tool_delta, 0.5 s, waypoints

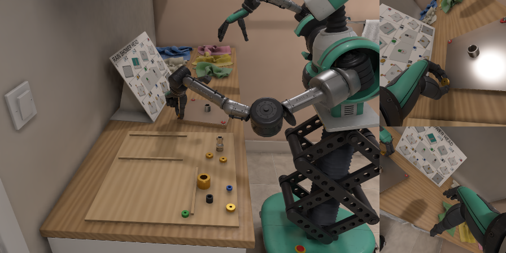R 191 386 1501, 0 100 0, -100 0 10, 96, tips 15 -12 123, 21 106 124, 4 106 125, -13 107 122, -28 104 102. L -53 587 1150, 0 100 0, 21 0 -98, 17, tips 16 -32 124, 23 -65 125, 6 -63 124, -10 -40 58, -21 -40 53. Base. Camera 625, -1 49 87, 100 3 0

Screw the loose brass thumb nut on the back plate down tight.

R500500500 L501500500500501437505t499502500i500498500m499497500r500501501l500500501 B500500500
